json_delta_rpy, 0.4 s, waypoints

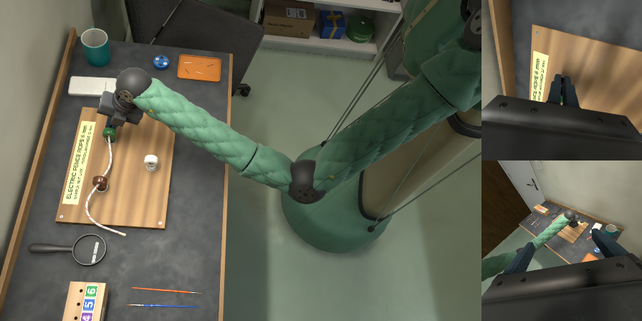R 574 36 572, 46 72 -51, 84 -54 0, 110. L 904 357 56, 38 6 -92, -91 -16 -38, 6. Camera 556 960 1108, -3 -49 -87, -97 -19 14

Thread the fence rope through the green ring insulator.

{"right": {"position": {"x": 0.0, "y": -0.3, "z": 0.0}, "rotation": {"roll": 0.1, "pitch": 0.0, "yaw": 0.0}}, "left": {"position": {"x": 7.1, "y": -40.8, "z": -3.2}, "grip": 0.00}}
